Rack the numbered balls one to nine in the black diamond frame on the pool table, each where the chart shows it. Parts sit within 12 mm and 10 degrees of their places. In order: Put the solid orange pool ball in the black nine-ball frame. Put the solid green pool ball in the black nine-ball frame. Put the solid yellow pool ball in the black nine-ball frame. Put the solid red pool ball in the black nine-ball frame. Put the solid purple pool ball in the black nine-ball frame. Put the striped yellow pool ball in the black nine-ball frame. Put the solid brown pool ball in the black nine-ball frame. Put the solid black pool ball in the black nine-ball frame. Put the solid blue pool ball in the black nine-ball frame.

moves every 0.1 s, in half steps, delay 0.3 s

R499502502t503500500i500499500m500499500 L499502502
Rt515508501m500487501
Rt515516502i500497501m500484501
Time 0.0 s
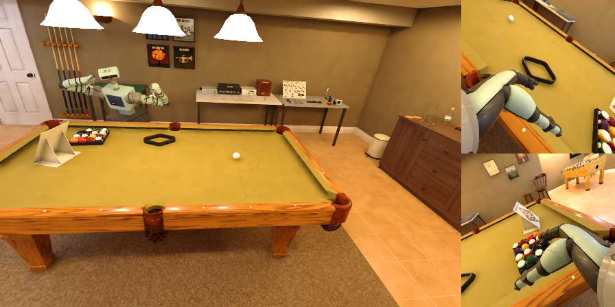C529 R179663794579546459448514415081t513490603i518589604m503590605e087663830 L307678802443547432418465545081t513510603i518411604m503411605e323707890

Rt512520501i500494501m500485500
Rt508518500m500487500
Rt506515498m500488500
Rt505509498i500495500m500489500
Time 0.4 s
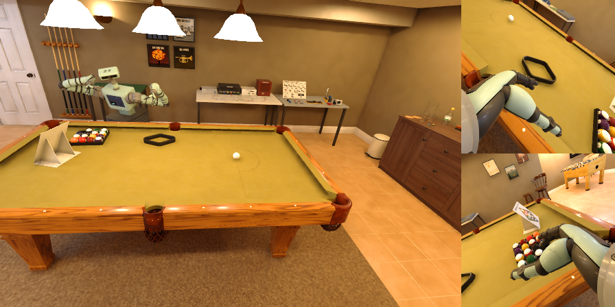C529 R179663794579546459448514415075t524496605i518588605m503579606e087663830 L307678802443547433418465545081t513510603i518411604m503411605e323707890

Rt505505498i500495500m500489499
Rt506502498i500495500m500491499
Rt507501499i500495500
Rt507501499
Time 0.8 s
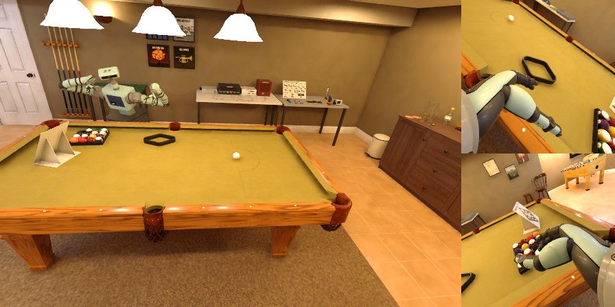C529 R179663794579546459448514415042t533517603i518579606m503563606e087663830 L307678802443547433418465545081t513510603i518411604m503411605e323707889

Rt507501498
Rt507501497
Rt507500497
Rt507500497
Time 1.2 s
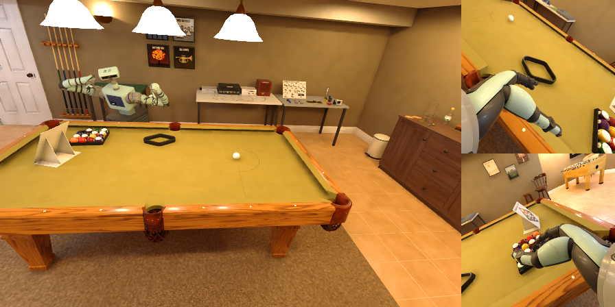C529 R179663794579546459448514415034t541518602i518574606m503555605e087663830 L307678802443547433418465545081t513510603i518411604m503411605e323707889

Rt507500497
R501502506501498498500t507501497
R506506506505496496500t507501497e497502501
R510512509512494493500t507501497e496500502
